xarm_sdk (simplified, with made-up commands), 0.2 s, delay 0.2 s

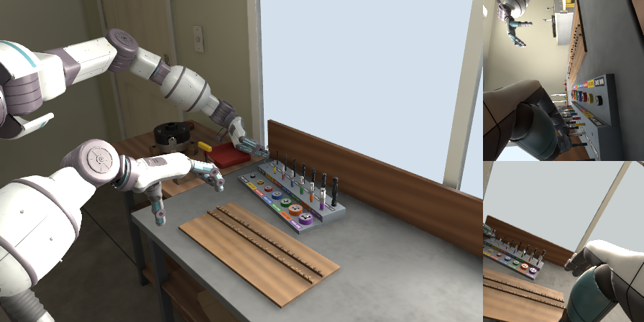R 578 162 282, 12 38 -92, 58 72 37, 119, tips 21 -14 152, 30 130 154, 6 130 154. L 492 810 93, 87 12 -47, -23 95 -19, 0, tips 21 -48 152, 25 -67 154, 9 -56 79. Base. Camera 1068 -556 790, -40 81 -44, 91 42 -5
right.set_servo_cartesian([577.6, 161.9, 282.2, 157.8, -7.6, 144.5])
right.set_gripper_position(850)
right.move_thumb(21.3, -13.6, 151.9)
right.move_index(29.9, 129.6, 153.6)
right.move_middle(5.7, 130.1, 154.5)
left.set_servo_cartesian([492.1, 810.3, 93.4, -158.1, 59.5, -147.3])
left.set_gripper_position(0)
left.move_thumb(21.4, -47.7, 152.2)
left.move_index(25.0, -66.8, 154.4)
left.move_middle(8.6, -56.2, 78.8)
base.move(0.0, 0.0, 0.0)

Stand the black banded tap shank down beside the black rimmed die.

right.set_servo_cartesian([577.9, 161.9, 282.3, 157.8, -7.7, 144.5])
right.move_thumb(21.2, -13.5, 151.9)
right.move_index(30.0, 129.5, 153.6)
right.move_middle(5.7, 130.2, 154.5)
left.set_servo_cartesian([492.9, 810.0, 88.4, -153.4, 62.6, -143.2])
left.move_thumb(23.8, -58.6, 148.5)
left.move_index(26.4, -56.4, 150.6)
left.move_middle(8.6, -56.2, 78.6)
base.move(0.1, -0.2, 0.0)
